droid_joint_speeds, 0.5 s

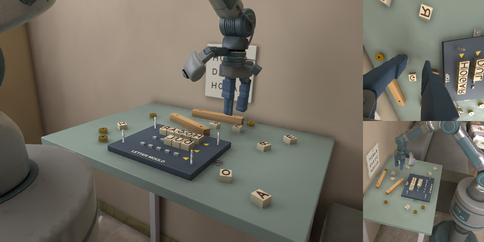R joints 59 44 85 0 52 -77, 358 -535 87, 0 1 -100, -31 95 1, 37. Torso joints 151. Base. Camera -348 -220 311, 92 -22 -32, -22 -97 2

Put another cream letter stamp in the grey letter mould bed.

[-0.01, 0.30, -0.40, -0.01, 0.11, -0.81, 0.58, 0.000, 0.000, 0.000, 0.000]
